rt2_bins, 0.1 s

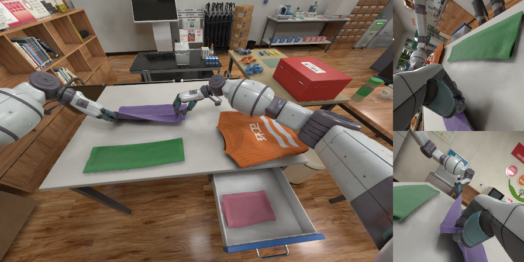R 790 29 864, 1 45 -89, 0 89 45, 0, tips 23 50 153, 29 69 155, 6 64 154. L 774 387 876, 43 -26 -87, 50 87 -1, 0, tips 22 -47 154, 30 -62 155, 5 -60 154. Base. Head -6 49. Camera 226 -8 1349, 66 -6 -75, -10 -100 0

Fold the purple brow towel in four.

0 128 128 128 128 128 128 255 128 128 128 128 128 128 128 128 128 128 128 128 128 128 128 255 128 128 128 128 128 128 128 128 128 128 128 128 128 128
